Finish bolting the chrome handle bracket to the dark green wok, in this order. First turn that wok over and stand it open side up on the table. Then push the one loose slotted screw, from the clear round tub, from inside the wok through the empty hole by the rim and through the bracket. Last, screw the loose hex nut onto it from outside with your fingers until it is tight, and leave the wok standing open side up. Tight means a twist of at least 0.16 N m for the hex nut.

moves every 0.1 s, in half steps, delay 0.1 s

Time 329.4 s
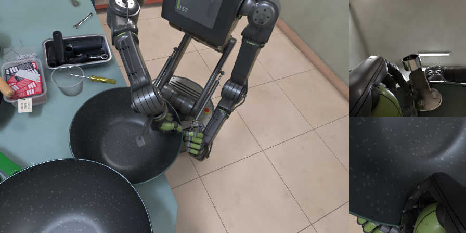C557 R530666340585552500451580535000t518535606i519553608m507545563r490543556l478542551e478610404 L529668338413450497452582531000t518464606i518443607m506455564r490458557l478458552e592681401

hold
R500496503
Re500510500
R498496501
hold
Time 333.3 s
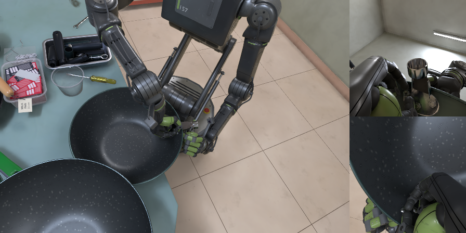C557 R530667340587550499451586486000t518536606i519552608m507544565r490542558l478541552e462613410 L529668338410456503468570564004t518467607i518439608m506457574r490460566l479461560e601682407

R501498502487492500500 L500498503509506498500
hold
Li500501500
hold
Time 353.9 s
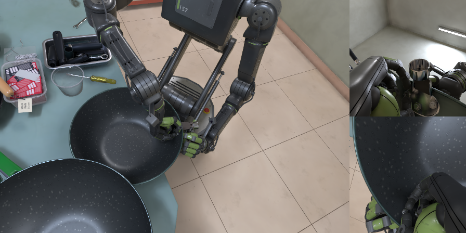C557 R530667339587549499452585477001t517534606i519555607m506544567r490542559l479541553e461614411 L528668337410457504471566569002t513466605i523440607m507456573r490460566l478460559e603682407

Lt505501500i495499500
Lt503500500i497501500
Lt501498499i499504499
Lt500495499i501507499
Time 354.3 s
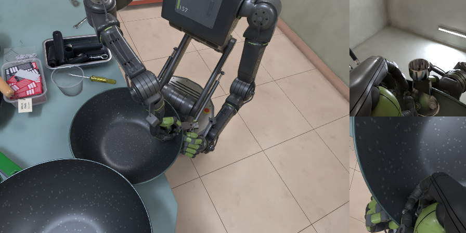C557 R530667339587549499452585477001t517534606i519555608m506544567r490542559l479541553e461614411 L528668337410457504471566569005t518467605i518439607m507456573r490460566l478460559e603682407

Lt500494499i501507499
Lt499495499
hold
Li501504498
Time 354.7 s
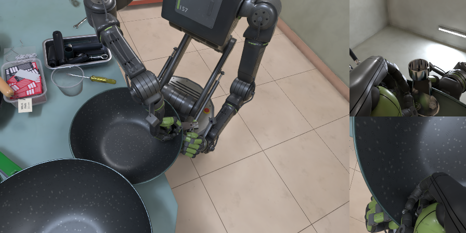C557 R530667339587549499452584477001t517534606i519555607m506544567r490542559l479541553e461614411 L528668337410457504471566569000t518464605i519443608m507456573r490460566l478460559e603682407

hold
hold
hold
hold
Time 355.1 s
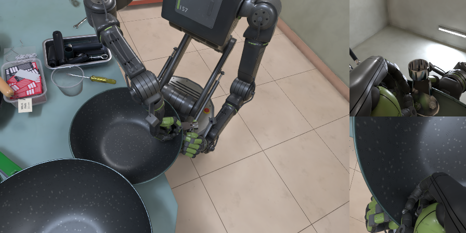C557 R530667339587549499452584477001t517534606i519555607m506544567r490542559l479541553e461614411 L528668337410457504471566569000t517464605i519444607m507456573r490460566l478460559e603682407

hold
hold
Lt500498499i500502499
Lt500501500i500498500
Lt500503500i500495500
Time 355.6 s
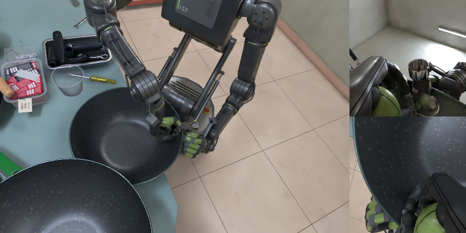C557 R530667339587549499452584477001t517534606i519555607m506544567r490542559l479541553e461614411 L528668337410457504471566569000t517464605i519444607m507456573r490460566l478460559e603682407

hold
hold
hold
hold
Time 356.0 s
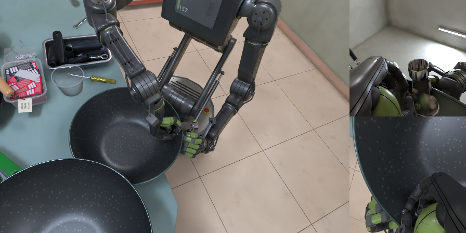C557 R530667339587549499452585477001t517534606i519555607m506544567r490542559l479541553e461614411 L528668337410457504471566569004t517467605i519439607m507456573r490460566l478460559e603682407

hold
hold
Lt500502501i499499500m499500501l501501500
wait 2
Lt500496500i500504500
hold
Li500504500
Lt500499500i500505500
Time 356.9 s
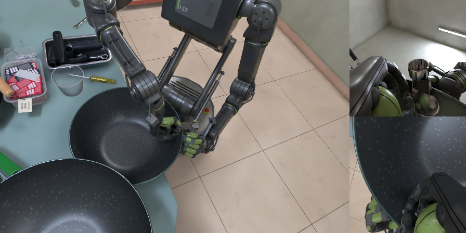C557 R530667339587549499452585477001t517534606i519555608m506544567r490542559l479541553e461614411 L528668337410457504471566569002t517466606i518441608m506456574r490460566l479461559e603682407

Lt500502500i500501500
Lt501500499i501502499m500500499r500500499l500500499
Lt501498498m500500497r500500497l500500497
Li500503499
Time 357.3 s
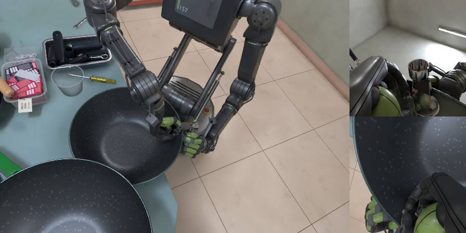C557 R530667339587549499452585477001t517534606i519555608m506544567r490542559l479541553e461614411 L528668337410457504471566569002t517466606i519442608m506456574r490460565l479461559e603682407

Lt500498500i500503499m500500497r500500497l500500497
Lt500498500m500500497r500500497
Lm500500497l500499498
Li500503499m500500497r500499498
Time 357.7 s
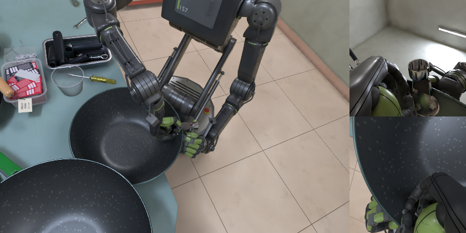C557 R530667339587549499452584477001t517534606i519555608m506544567r490542559l479541553e461614411 L528668337410457504471566569000t518465606i519443608m506456570r490460561l479461555e603682407

Ll500499499
Rt500501499i500499500 Lt500497499
Rr500500501l500499501
Rm500499501
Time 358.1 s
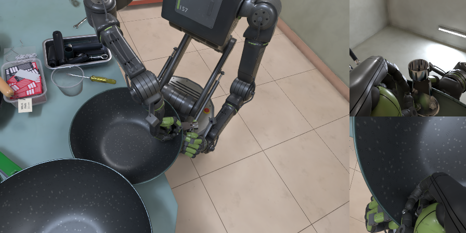C557 R530667339587549499452584477001t517534606i519555607m506544567r490542559l479541553e461614411 L528668337410457504471566569000t518465606i519444608m506456567r491459560l478460554e603682407

hold
hold
hold
hold
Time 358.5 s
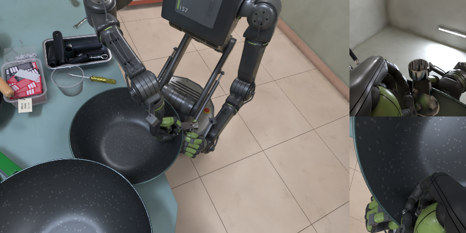C557 R530667339587549499452584477000t517534606i519555608m506543568r490542560l478540554e461614411 L528668337410457504471566569000t518464605i519444608m506456567r491459560l478459554e603682407

Lt500498499i500501499m500500501r500500501l500500501
Ri500498499m500501499 Lt500502500i500496500m500500502r500500502l500500502
Lt500503500i500495500m500500503r500500503
Rr500500499 Lt501503500m500500503l500500502
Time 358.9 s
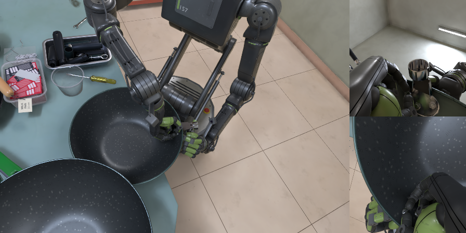C557 R530667339587549499452584477000t517534606i519555608m506544567r490542560l478540554e461614411 L528668337410457504471566569000t518464605i518443608m506456568r491459561l478460555e603682407

Lm500500503r500500502
Lr500500502l501501502
Lt501500500i500501500m500500502
Lt501498500i500503500r500500502
Lt500496499i500506499l500500501
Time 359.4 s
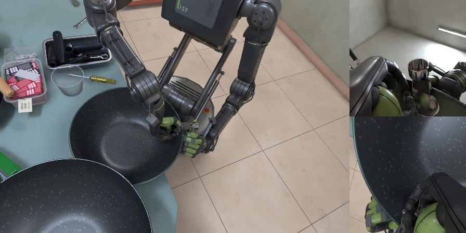C557 R530667339587549499452584477001t517534606i519555608m506544567r490542559l478540554e461614411 L528668337410457504471566569004t519467605i519439608m506456572r491459564l479460558e603682407

Lt500494499i501508499
Lt499495499i501506498m500499501
Lt499495499
Lt498495499
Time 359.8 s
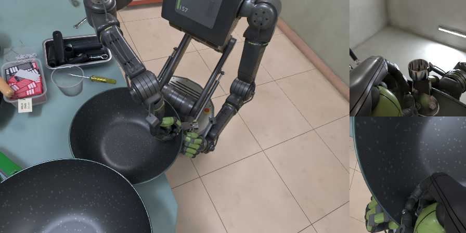C557 R530667339587549499452584477001t517534606i519555607m506544567r490542559l478540554e461614411 L528668337410457504471566569000t519464605i519444608m506456573r491459565l479460559e603682407

Lt498496498i502504498m500500501r500500501l500500501
Lt497495498i502505498
Lt497495498i503505498
Lt497494498
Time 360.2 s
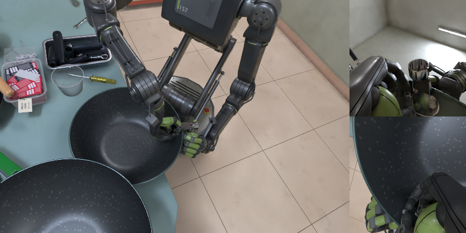C557 R530667339587549499452584477001t517534606i519555607m506544567r490542559l478540554e461614411 L528668337410457504471566569000t516464606i521445608m506456574r491459566l479460559e603682407

Li501505498
Lt499495499
Lt498500501i502500501
Lt496503501i504497501
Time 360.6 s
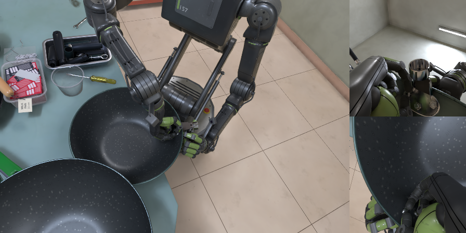C557 R530667339587549499452585477001t517534606i519555607m506544567r490542559l478540554e461614411 L528668337410457504471566569000t512461605i524447607m506456574r491459566l479460560e603682407

Lt496503500i504496500
Lt499503500i501495501
Lt505503499i497494501
Lt509503500i493496501
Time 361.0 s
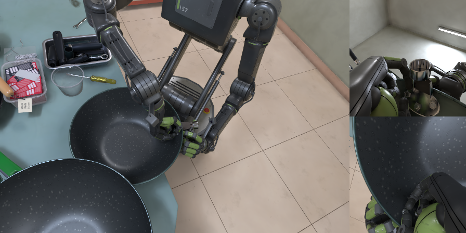C557 R530667339587549499452585477001t517534606i519555608m506544567r490542559l478540554e461614411 L528668337410456504471566569000t509465605i526442608m506456574r491459566l479460560e603682407

Lt509502500i492497500
Lt505500500i495501500
Lt502497499i499504499
Lt501495499i501507499
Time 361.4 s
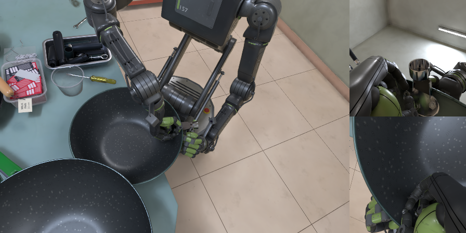C557 R530667339587549499452585477001t517534606i519555608m506544567r490542559l478540554e461614411 L528668337410457504471566569003t518466605i518441608m506456574r491459566l479460560e603682407

Lt499494499i501507498
hold
hold
Lt499496498i502504498
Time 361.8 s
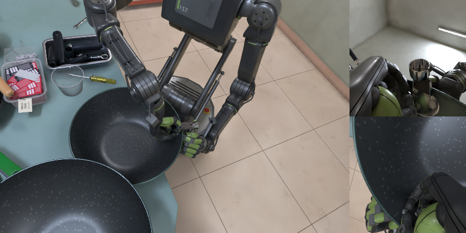C557 R530667339587549499452584477001t517534606i519555607m506544567r490542559l478540554e461614411 L528668337410457504471566569000t518464605i519444608m506456574r491459566l479460560e603682407

Lt498496498i502505498
Lt497495498i502505498
Li502505498
Lt498494498
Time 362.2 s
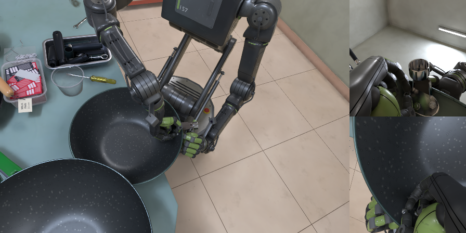C557 R530667339587549499452584477001t517534606i519555607m506544567r490542559l478540554e461614411 L528668337410457504471566569000t515464606i521445608m506456574r491459566l479460560e603682407

Lt498494498i501505498
Lt497498500i502501500
Lt497501500i503499500
Lt496503501i504496501
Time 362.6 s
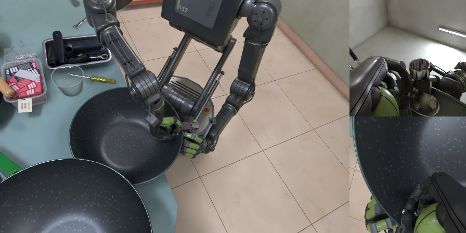C557 R530667339587549499452585477001t517534606i519555607m506544567r490542559l478540554e461614411 L528668337410457504471566569000t510462605i525447607m506456574r491459566l479460560e603682407

Lt498503500
Lt502503500i499494501
Lt508503500i495494501
Lt510503500i492496500
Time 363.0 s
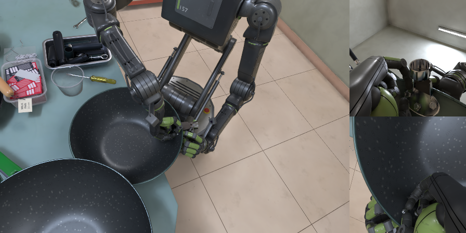C557 R530667339587549499452584477001t517534606i519555607m506544567r490542559l478540554e461614411 L528668337410456504471566569001t510465605i525442608m506456574r491459566l479460560e603682407

Lt507501500i494499500
L498498501t503498500i497503500
Lt501495499i500506499
Lt500494499i501508499
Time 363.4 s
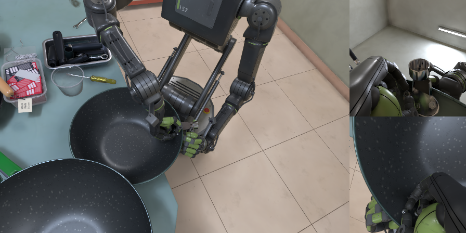C557 R530667339587549499452585477001t517534606i519555607m506544567r490542559l478540554e461614411 L528668337410457504471566569002t519466605i518441608m506456574r491459566l479460560e603682407

Lt499495499
Li501505498
Lt498496499
Lt498496498i502504498
